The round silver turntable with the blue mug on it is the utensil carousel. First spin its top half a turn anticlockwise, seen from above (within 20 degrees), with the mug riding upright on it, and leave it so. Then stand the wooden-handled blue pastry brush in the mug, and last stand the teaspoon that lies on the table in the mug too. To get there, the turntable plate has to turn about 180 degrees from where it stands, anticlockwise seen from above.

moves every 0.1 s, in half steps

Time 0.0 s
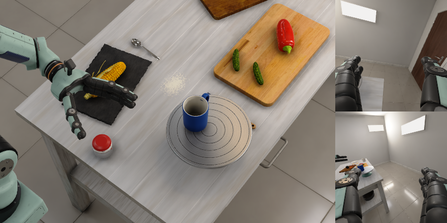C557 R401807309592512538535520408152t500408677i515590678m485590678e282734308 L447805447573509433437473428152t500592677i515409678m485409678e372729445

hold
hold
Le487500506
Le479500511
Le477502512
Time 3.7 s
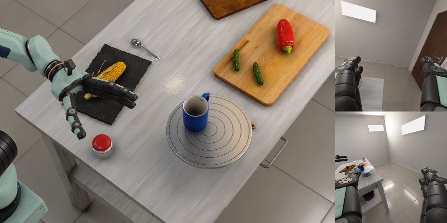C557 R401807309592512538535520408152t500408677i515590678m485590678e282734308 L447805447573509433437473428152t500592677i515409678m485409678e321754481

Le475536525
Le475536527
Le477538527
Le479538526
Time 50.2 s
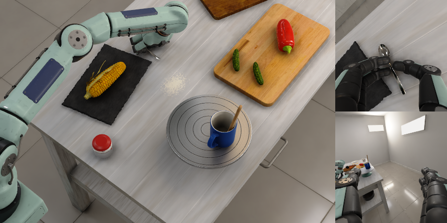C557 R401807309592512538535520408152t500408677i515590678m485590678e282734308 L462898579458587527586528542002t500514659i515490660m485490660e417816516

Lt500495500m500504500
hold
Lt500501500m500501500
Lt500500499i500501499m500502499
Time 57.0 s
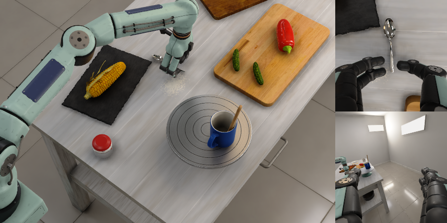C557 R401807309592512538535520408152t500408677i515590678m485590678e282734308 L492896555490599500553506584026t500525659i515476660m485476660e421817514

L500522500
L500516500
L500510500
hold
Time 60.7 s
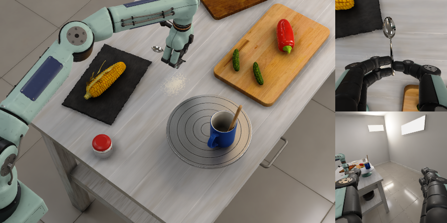C557 R401807309592512538535520408152t500408677i515590678m485590678e282734308 L492884554490599500553505584000t500514658i515492660m485492659e420811513

L509452476498498494500
L512434466493498485500e462462513
L515420455490496478500e446462522
L516412448487496473500e437454521
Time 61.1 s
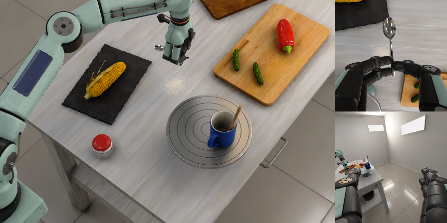C557 R401807309592512538535520408152t500408677i515590678m485590678e282734308 L496870546502600496552502585000t500514658i515492660m485492659e413803516

L521410442486496471500e439450514
L523410437486494471500
L524414433486494471500
L525416430485494469500
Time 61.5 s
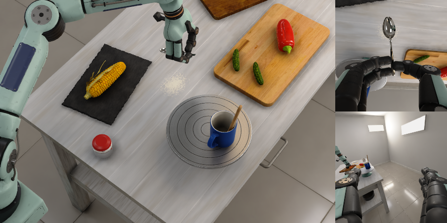C557 R401807309592512538535520408152t500408677i515590678m485590678e282734308 L500854534520597489549499587000t500513658i515492660m485492659e401793518

L527420430485496467500
L528424425485496467500
L529428423485494467500
L530432420485494467500
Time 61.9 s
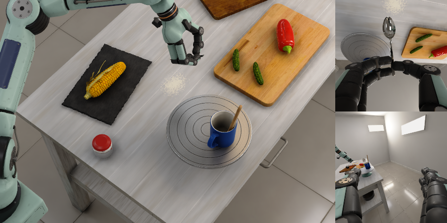C557 R401807309592512538535520408152t500408677i515590678m485590678e282734308 L507838519542589482545496589000t500513658i515493660m485492659e390787519

L532436420484494465500
L532444420484494465500e463514515
L530450420484496465500e466510511
L530458420484496465500e469504508
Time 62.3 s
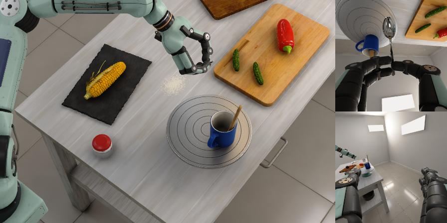C557 R401807309592512538535520408152t500408677i515590678m485590678e282734308 L515825502563574476540495591000t500513658i515493660m485492659e383786520

L530464420484494465500
L531472422484494463500
L530480425484494465500
L525488435487496468500
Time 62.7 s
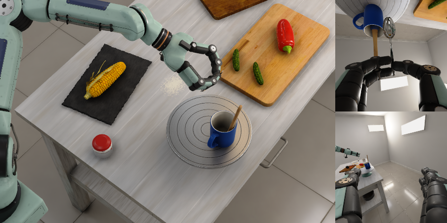C557 R401807309592512538535520408152t500408677i515590678m485590678e282734308 L522818484581552473534495594000t500513658i515493660m485492659e379786521

L520494447489496472500
L517500456490496476500
L513502464492496482500
L508504474493498485500
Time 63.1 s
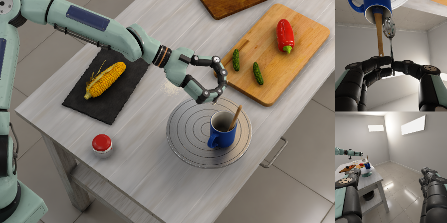C557 R401807309592512537535520408152t500408677i515590678m485590678e282734308 L526818475589537473531496595000t500513658i515493660m485492659e379777516

L506506479496500489500
L507506483497500491500
L508504485496500493500
L505504484495498491500i500502499
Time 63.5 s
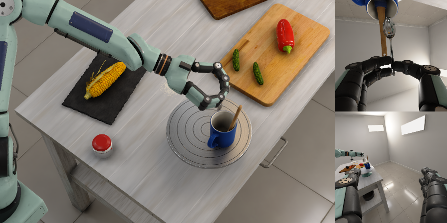C557 R401807309592512537535520408152t500408677i515590678m485590678e282734308 L528818471591530471531497595000t500512657i515493660m485492659e383763505

L504504486497498491500
L508506485497498491500t500498500
L508506485497498491500
L505504490497498492500
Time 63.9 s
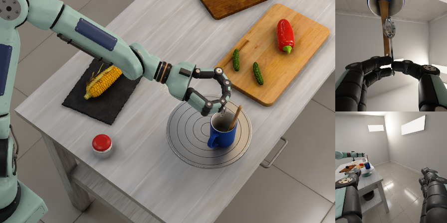C557 R401807309592512537535520408152t500408677i515590678m485590678e282734308 L529820469593523472529497596000t500512658i515493659m485492659e389757498

Li500502499m500502500
hold
hold
hold
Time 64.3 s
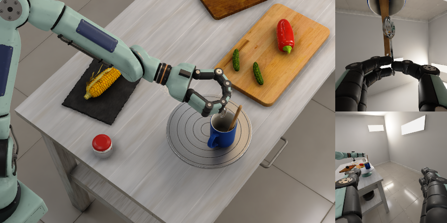C557 R401807309592512538535520408152t500408677i515590678m485590678e282734308 L529819468593523472529497596000t500512658i515493660m485493660e389756497

L500510500501500502500
L498522501
L499540503501500504500
L499552504502500506500
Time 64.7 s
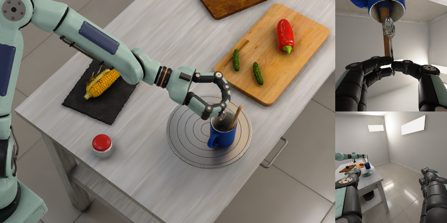C557 R401807309592512538535520408152t500408677i515590678m485590678e282734308 L529825469593525473529497596000t500512658i515493660m485493660e391758498

L501558502502500506500
L501556502502500506500
L499552503502500506500
L499544503502500506500
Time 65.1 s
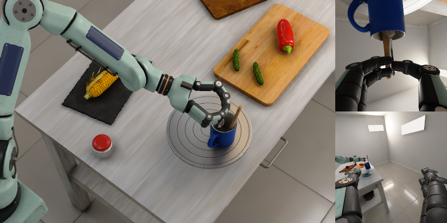C557 R401807309592512538535520408152t500408677i515590678m485590678e282734308 L529837469592528473529497596000t500512658i515493660m485493660e395763501

L498536501
L500528500501500504500
L500524500501500504500
L500518500501500504500
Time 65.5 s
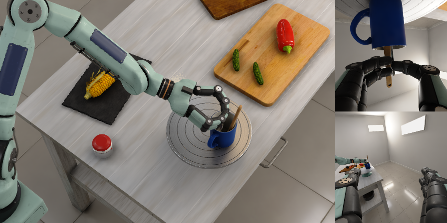C557 R401807309592512538535520408152t500408677i515590678m485590678e282734308 L529843469591530473530497595000t500512658i515493660m485493660e398765503

L499512503
hold
hold
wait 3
Lt500502499i500497500m500497500
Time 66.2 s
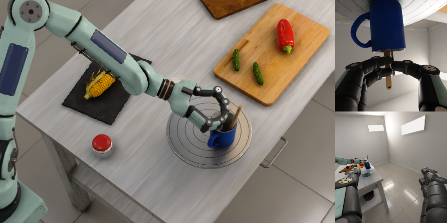C557 R401807309592512538535520408152t500408677i515590678m485590678e282734308 L529844470591531473529497596000t500512658i515493660m485493660e398766503

Lt500510502i500488501m500488501
Lt500514502i500482501m500485501
Lt500513502m500485501
Li500491500m500491500
